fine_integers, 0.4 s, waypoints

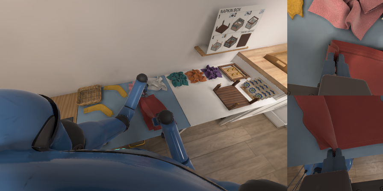R 363 -8 906, 19 12 -97, 52 -86 0, 4. L 580 186 877, 8 13 -99, 51 -86 -7, 8. Base. Camera 99 18 1617, 54 15 -83, 27 -96 0
36321,-838,90601,-29464,-8205,-3376,363,57950,18551,87707,-29263,-7983,-1727,770,0,0,0

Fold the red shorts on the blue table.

36287,-819,90619,-29472,-8207,-3380,0,56849,20363,87665,-29248,-7987,-1720,447,1060,-1769,-19
